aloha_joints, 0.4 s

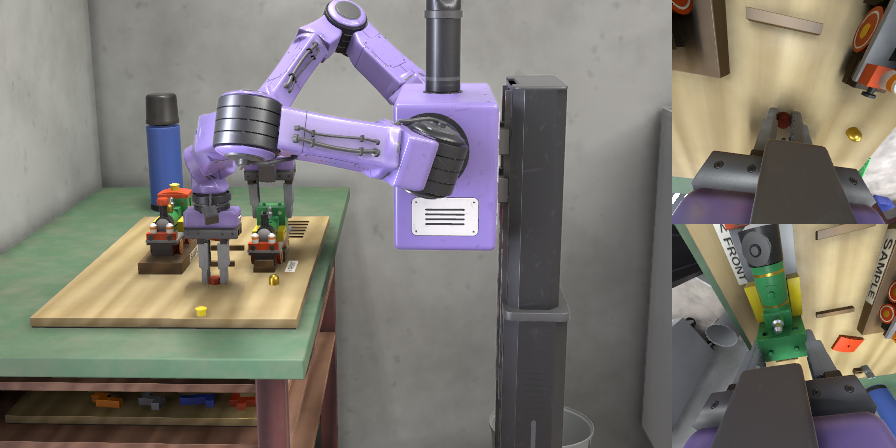R joints 137 29 52 123 -38 -87 7, 383 -127 105, 1 -19 -98, 100 3 0, 55. L joints 108 31 65 108 -55 -85 7, 454 81 33, 0 0 -100, -100 -3 0, 21. Torso joints 707. Base. Camera 51 1684 526, 11 -96 -24, -99 -11 -2
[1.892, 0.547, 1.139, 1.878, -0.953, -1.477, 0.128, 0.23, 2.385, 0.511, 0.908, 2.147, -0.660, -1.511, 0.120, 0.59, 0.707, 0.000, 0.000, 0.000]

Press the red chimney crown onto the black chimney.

[1.887, 0.545, 1.136, 1.876, -0.960, -1.473, 0.126, 0.00, 2.389, 0.513, 0.911, 2.142, -0.652, -1.514, 0.116, 0.49, 0.707, 0.000, 0.000, -0.001]
